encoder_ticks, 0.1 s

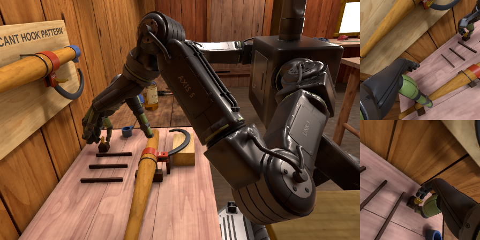R joints 94 -1 -112 53 -106 53 -119, 658 32 805, -1 0 -100, 100 6 -1, 23, tips 15 28 124, 23 66 126, 6 66 126, -10 40 66, -22 39 59. L joints 63 61 -26 114 68 -103 34, 461 335 995, 0 0 -100, -100 0 0, 96, tips 15 12 123, 21 -106 124, 4 -106 125, -13 -107 122, -28 -104 102. Torso joints 295. Base. Camera 294 761 1232, 9 -90 -43, -100 -7 -5
3120,2042,779,2646,842,2656,697,23,15,28,124,23,66,126,6,66,126,-10,40,66,-22,39,59,2768,2747,1750,3342,2817,880,2436,96,15,12,123,21,-106,124,4,-106,125,-13,-107,122,-28,-104,102,295,0,0,2048

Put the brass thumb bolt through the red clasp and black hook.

3119,2041,778,2646,841,2655,698,21,15,30,125,23,63,126,6,63,126,-10,40,65,-21,39,59,2768,2747,1750,3343,2817,880,2436,96,15,12,123,21,-106,124,4,-106,125,-13,-107,122,-28,-104,102,295,0,0,2048
